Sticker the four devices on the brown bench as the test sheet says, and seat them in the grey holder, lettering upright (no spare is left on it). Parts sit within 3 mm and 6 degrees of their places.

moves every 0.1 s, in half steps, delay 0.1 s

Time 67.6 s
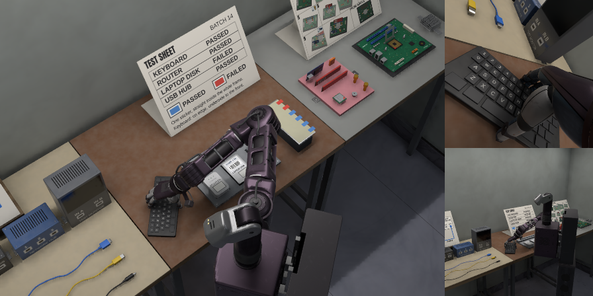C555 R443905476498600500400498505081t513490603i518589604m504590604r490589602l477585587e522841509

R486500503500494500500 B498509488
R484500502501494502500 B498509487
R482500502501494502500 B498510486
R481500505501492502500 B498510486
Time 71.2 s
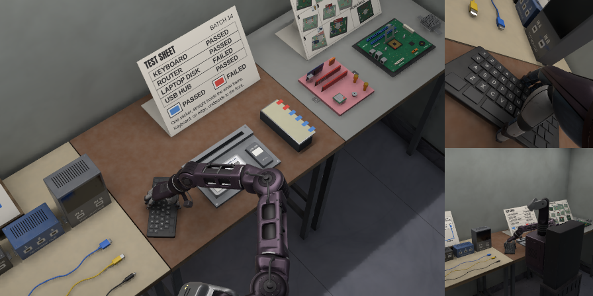C555 R442904475498600499400498503081t513490603i518589604m504589605r489588602l477585587e523841452

R472500506500490500500 B497515479
R474502505501492502500 B497514480
R474500503500492500500 B497514480
R474500505502492499500 B497514481
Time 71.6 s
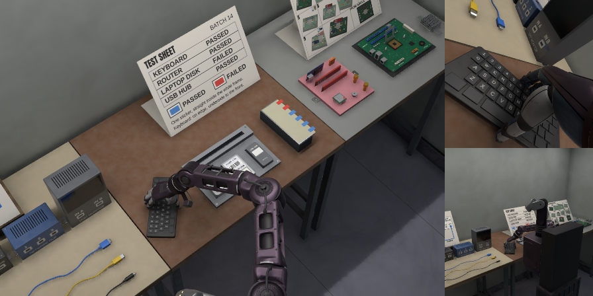C555 R442904475498600499400498503081t513490603i518589604m504589605r489588602l477585587e521843446

R474500503502492499500 B497513481
R475500503501492502500 B497512482
R478500504501492502500 B497511484
R481500505500492500500 B497511485
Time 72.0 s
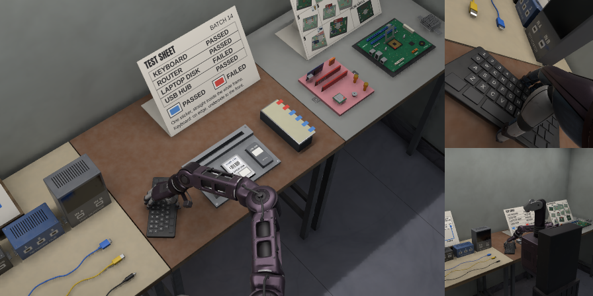C555 R441904475498600499400498502081t513490603i518589604m504589605r489588602l477585587e518845440

R480500503500494500500 B498510486
R482500502500494500500 B498510486
R484500502 B498509487
R484500502502494499500 B498508489
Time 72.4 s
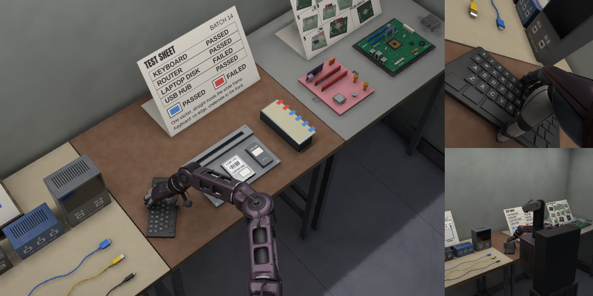C555 R441904475498600499400498502081t513490603i518589604m504589605r489588602l477585587e515846436

R485500501 B498507490
R487500500501496502500 B498506491
R489500500500496500500 B499506492
R492500501 B499505494
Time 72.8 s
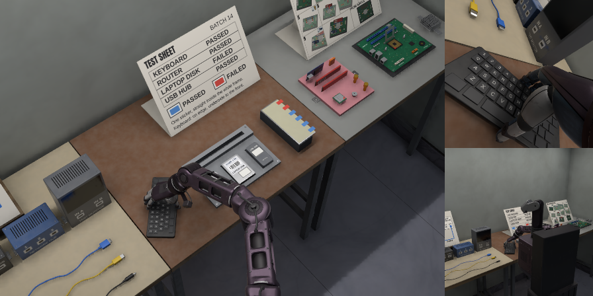C555 R441904475498600499400498502081t512490603i518589604m504589605r489588602l477585587e513847434

R491500499 B499504495
R493500498501498502500 B499503496
R495502498 B500502497
R496500499 B500501498
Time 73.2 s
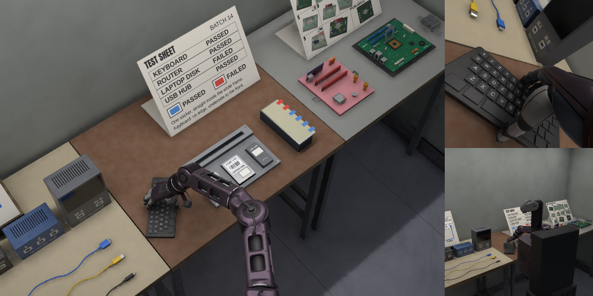C555 R441904475498600499400498502081t513490603i518589604m504589605r489588602l477585587e512847432

hold
R497500499
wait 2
R511498483500504500500
R524498466500510500500
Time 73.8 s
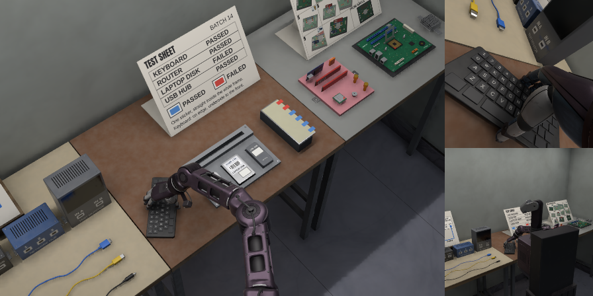C555 R441904475498600499400498502081t513490603i518589604m504589605r489588602l477585587e512847432

R541498444500516500500
R554498431500520500500
R557498422500522500500e595460487
R553498419500520500500e584458484
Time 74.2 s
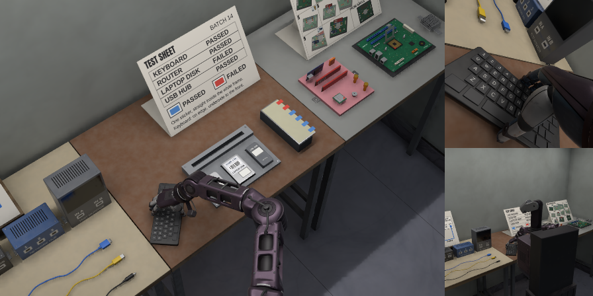C555 R449904465498600500401498513081t512490603i518589604m504589605r489589602l477585587e529842431

R551500418500520500500t501511502i499489502m499498500r501495501
R552500419498522501500
R553500430498532501500
R552500445498542501500
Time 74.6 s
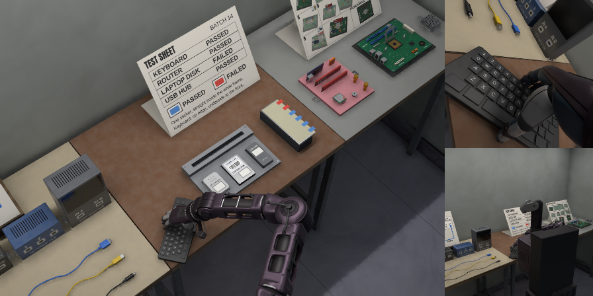C555 R459904451498600500404498527081t512490603i517589604m503589604r489589602l477585587e543837427

R546498462498550501500
R542498474500550500500
R532498482500542500500
R523498487500532500500
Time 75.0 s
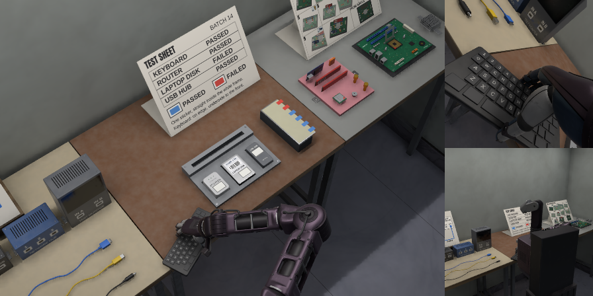C555 R468904443498600501418498557081t513490603i517589604m503589604r489589602l477585587e552839422

R512498493500518500500
hold
hold
hold
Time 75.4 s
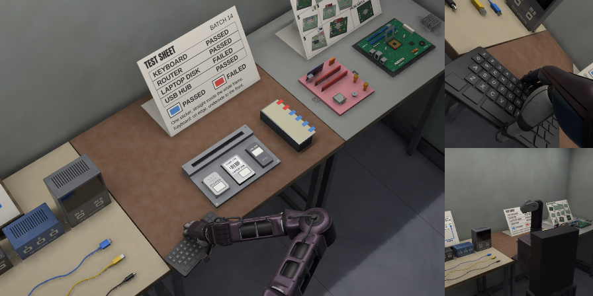C555 R470904443498600501423498563081t513490603i517589604m503589604r489588602l477585587e553840421

hold
hold
R499498496
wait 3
Rt499505501i500495501m500499500r500498501l500501500
Rt500499500i500499500m500499500r500500501
Rt500498500i500502499m500502500r500502500l500502499
Rt500497499i500504498m500505499r500504498l500503498
Rt500494497i500510494m500508496r500508496l500508495
Rt500493496i500508495m500505497r500506497l500506496
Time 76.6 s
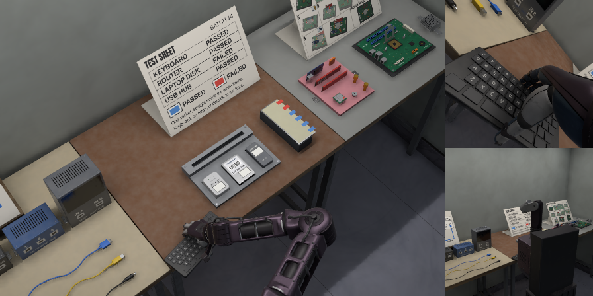C555 R470904442498600501423498563081t513486602i517591602m503592604r489591601l477587586e553840421

Rt500496498i500503499
Ri500498502l499503498
hold
Rt500502500m501500501
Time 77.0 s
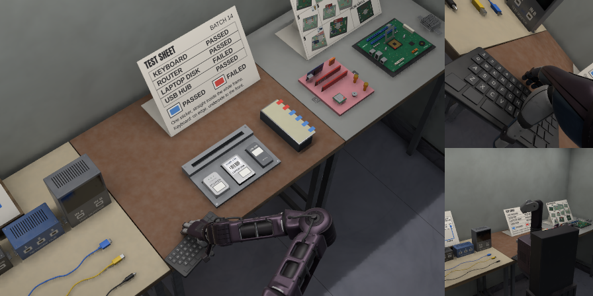C555 R470904442498600501423498563081t513482600i517596600m503596601r489596599l476593582e553840421

R499486498
R499464498
R499458498
R499472498
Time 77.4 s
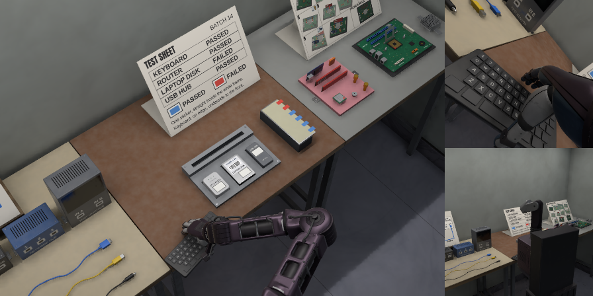C555 R470900442498600501423498563081t513484600i517595601m504596602r489596599l476594582e554838421

hold
hold
hold
R509490490507500508500t499510504i500490504m500487503r500487503l501486508
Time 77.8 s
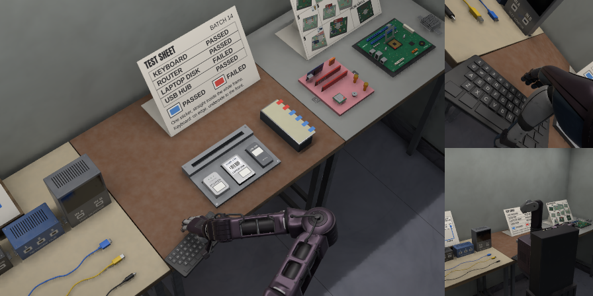C555 R470898442498600501423498563081t513484600i517595601m504596602r489596599l476594582e554838421

R520482480515500518500i500489504
R531484469526502531500i500490504m500488503
R536494465533502543500t500507502i500493502m500489501r500488501l500496502
R536502465536502546500i500486501m500488500r500487500l500494502
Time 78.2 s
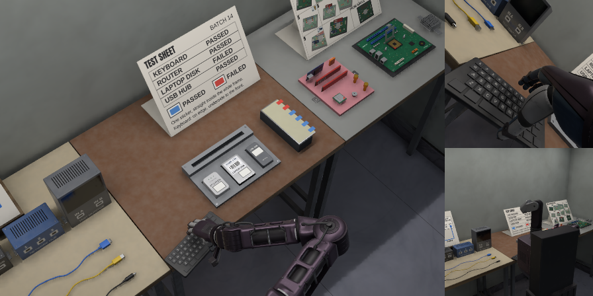C555 R475896438477596519427470561073t512495604i517582606m504580606r489579602l477580590e565841412

R534504466535500545500t500504500i500488500m500489500r500488500l500489502
R530506470533500539500t500503500i500490500m500488500r500488500
R526508473533500539500t500511500i500491500m500489500r500493500l500492501
R524512478534500541500t500512500i500490500m500495500r500495500l500494500
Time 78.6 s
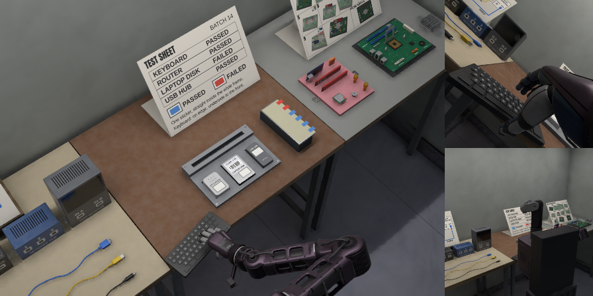C555 R480896434457582537437443553056t512500605i517570606m504567606r489567602l477569592e574844402

R520516480535498545500t500511500i500496500m500495500r500496500l500495500
R517522481539498548500t500510500i501496500
R512532485545498554500t500501500i500497500
R507536489547498558500t500501500i500498500
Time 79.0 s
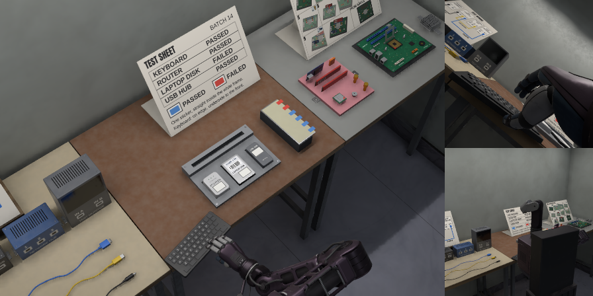C555 R483899431436554554458416535037t512512605i518563606m504562606r489563602l477565592e571851404

R501532491539498550500t500502499i500498499e450592520
R499526492529498538500t501511499i500496499m500498499e476590486
R501522496524500530500t500502500i500500499m499500500e497588456
R501520497521502529500t500502500i500502500e502588442
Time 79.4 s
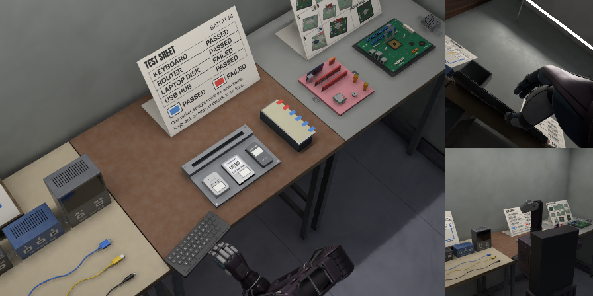C555 R483903430424522561483402514030t513518604i517559605m504561605r489563602l477564592e566868404

R502518499520502527500e499588432
R502518499520502527500m500501500e493586428
R502514499515502518500e492564443
R502508499
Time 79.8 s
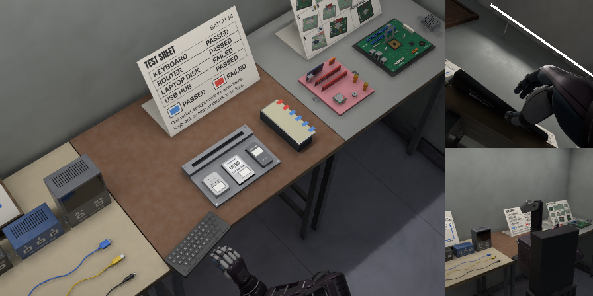C555 R484906430423501563499400501033t513516604i517562605m503562605r489563602l477564592e564883392

hold
hold
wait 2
R486500509502500499500e492510496
R475500518e486520492
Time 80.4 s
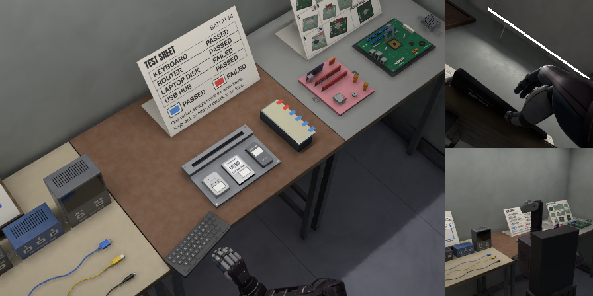C555 R483906430423500564500400500033t513516604i517562605m503562605r489563602l477564592e564884391

R467500525e481528490
R467498525e479526490
R468500524e479522495
R471500521
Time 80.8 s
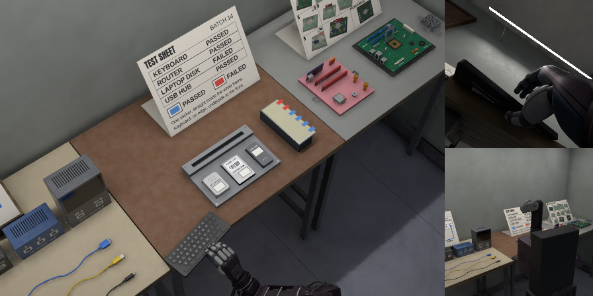C555 R477906435423500564500400500033t513516604i517562605m503562605r489563602l477564592e560889389

R481500513
hold
hold
hold
Rt500504500i500496500m500495500r500495500l500494500
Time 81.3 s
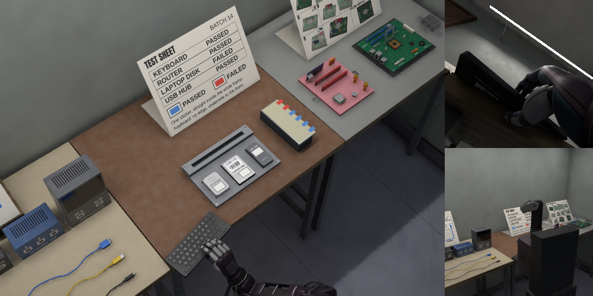C555 R475906437423500564500400500033t513516604i517562605m503562605r489563602l477564592e558890390

hold
Rt500504500i500496500m500495500r500495500
Rt500504500i500496500m500495500r500495500l500495500
Ri500496500m500495500r500495500l500495500
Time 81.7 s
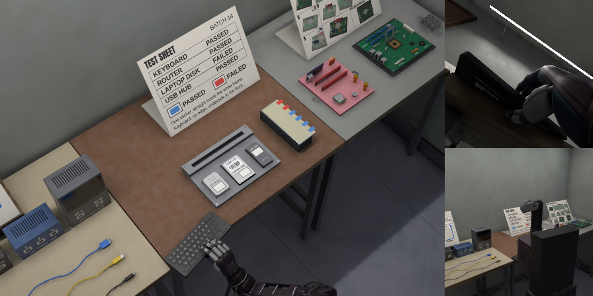C555 R475906437423500564500400500024t513521604i517558605m503557605r489557602l477558592e558890389

Rt500503500i500496500m500495500r500495500l500495500
Rt500504500i500496500m500495500r500495500l500495500
Ri500496500m500497500r500495500l500495500
Rt500504500i500496500m500500499r500499500l500495500
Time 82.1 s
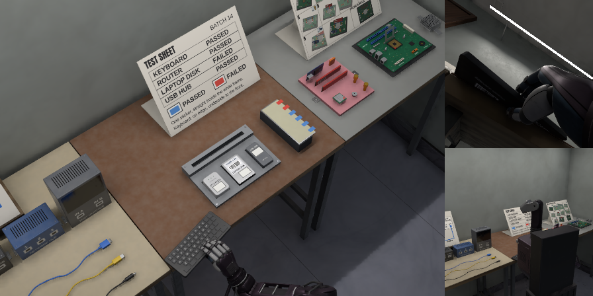C555 R475906437423500564500400500015t513525604i517553605m503552606r489552603l476552592e558890389

Rt500504500i500496500
Rt500504500i500499500r500501499l501501500
Rt500502500i500501500
Rt500506498i500496499m500498500r500498499l500499500
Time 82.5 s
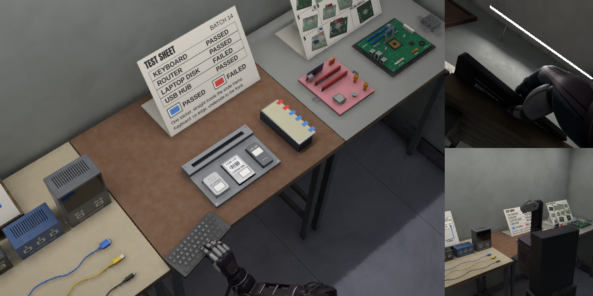C555 R475906437423500564500400500012t513528605i518552606m503553605r489553602l477552592e559890389

Rt501513495i500490497m500496499
Rt502518492i499486495m500494498r501497499l500497499
Rt502517493l501497499
Rt502517493m501494498r501497499l501497499
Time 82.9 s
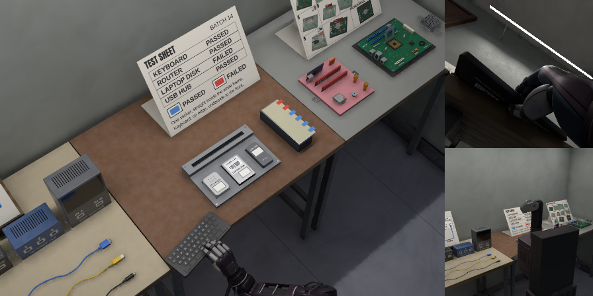C555 R475906437423500564500400499009t513530604i517551605m503551605r490552602l477551592e558890390

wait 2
R498476501497502499500m500495498
R497450503493502494500
R496424508482502479500
R491414512469504462500
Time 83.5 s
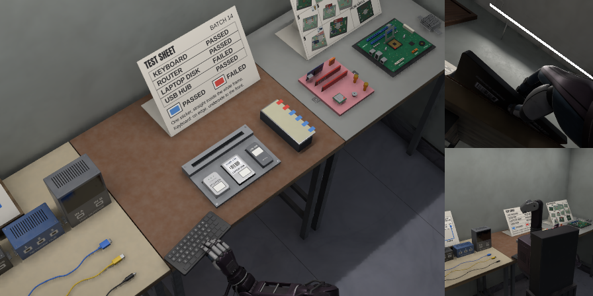C555 R475900438424504565497400502009t514529604i517551605m503550605r490550601l477549591e563885391

R488414515461504452500t500518493r499500500
R483422519459504451500
R483436523459504453500
R482446528461504457500
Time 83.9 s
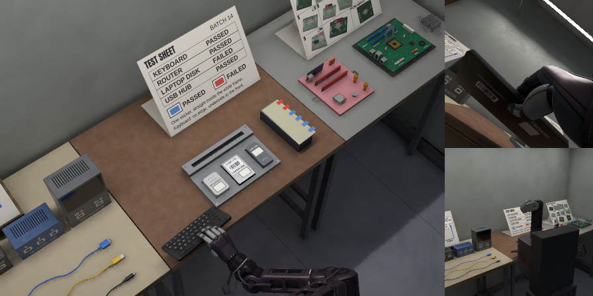C555 R473887441432541561469409528008t514529604i517551605m503550605r489550601l477549591e572866396

R486454531462504461500e498422541
R486458533465506462500e491438539
R487462535467506463500e482452538
R488462536469506460500e474470539
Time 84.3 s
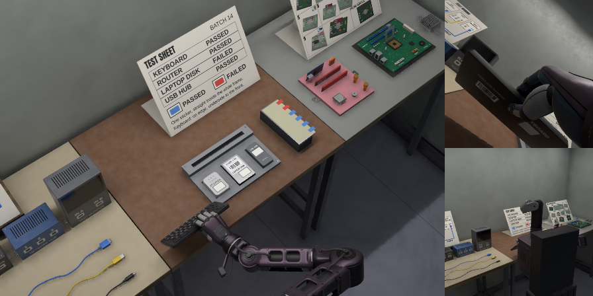C555 R471880447449570549449429549008t514529604i517551605m503550605r489550601l477549591e571854404

R488462538468504459500
R491460535475498454500
R498460535485490448500
R510462533504480445500
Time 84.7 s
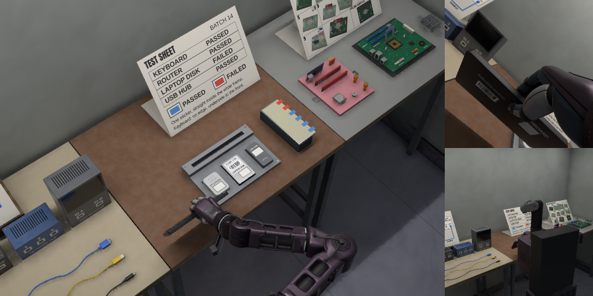C555 R471874454472589535434456561008t514529604i517551605m503550605r489550601l477549591e563851412

R518470527519472448500t499517493r501499500
R527480522532466452500
R530488519535462455500
R530494519535462457500
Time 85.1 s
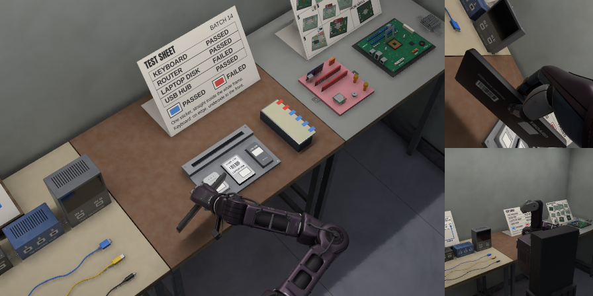C555 R476869460497589545411477539009t514529604i517551605m503550605r490550602l477549591e562847415

R530496519536462459500
R530500519536462459500
R532502518537462457500
R530502519535462457500
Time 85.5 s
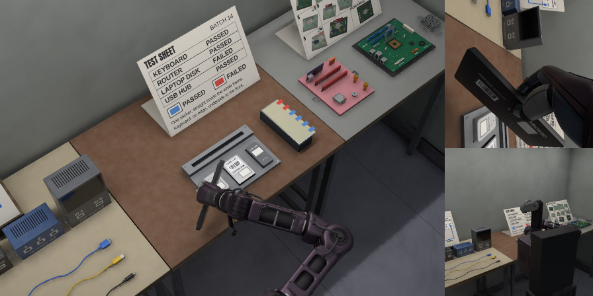C555 R482868464505578563401494515009t513529604i517551605m503550605r490550602l477549591e564845413

R530502519535462457500
R531504521535462457500
R533504520536462459500
R533504520536462459500
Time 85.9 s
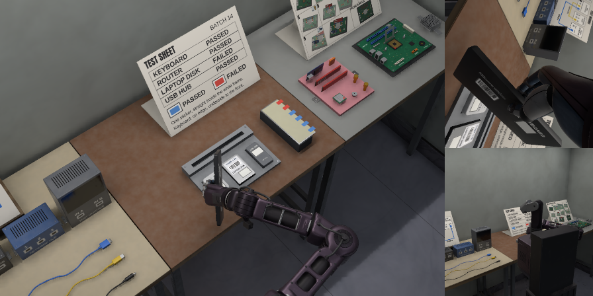C555 R488869469507559580403521492009t513529604i517551605m503551605r490550602l477548591e567844410

R533504520536462459500
R533504520535462457500
R533504520535462457500
R533504520535462457500t499517494r500498499
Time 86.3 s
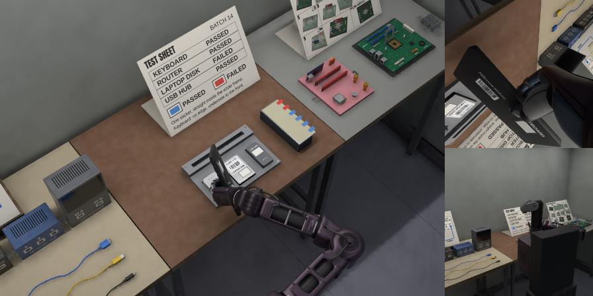C555 R495869474497536593419553476009t513529604i517551605m503551605r490550602l477548591e571842407

R535504521537462457500
R535502521537462457500
R534502522535462457500
R534504522535462457500
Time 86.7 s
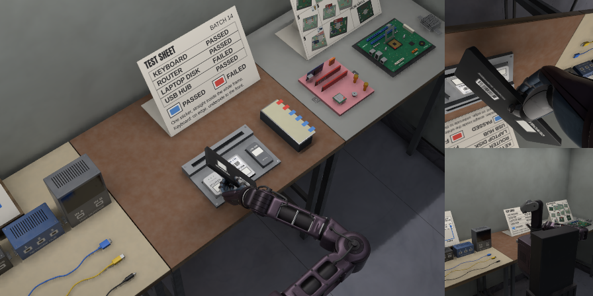C555 R500870478483519597440576474009t513529604i517551605m503551605r490550601l477548591e574840403

R534506522535462457500
R536506523535462457500
R534510524535462457500
R534514524535462455500
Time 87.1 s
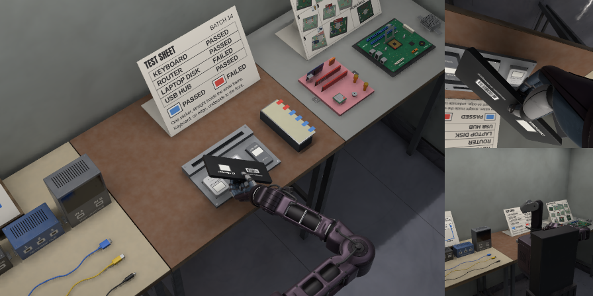C555 R507871483459505591474595484009t513529604i517551605m503551605r490550601l477548591e576839400

R534520522535462455500
R537536514532466459500
R542562498526474467500
R543586478518482479500
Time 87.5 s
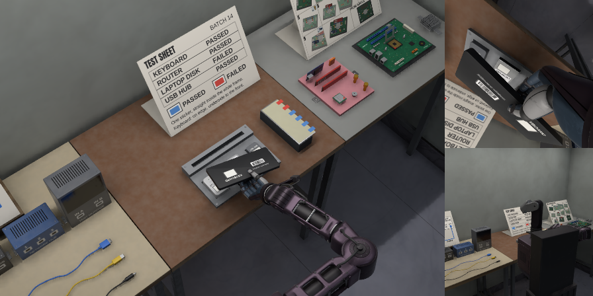C555 R513876486442501582499600499009t513529604i517551605m503551605r490550601l477548591e577838398

R540596464
R533588462
R522572466
R514548476
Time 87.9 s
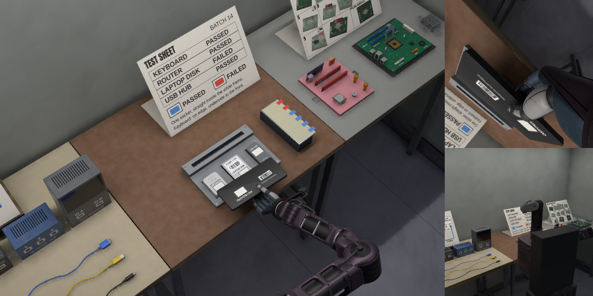C555 R520893480438500578506600505009t513529604i517551605m503551605r490550601l477548591e579838396

R506524487i501488496r500499500
hold
hold
hold
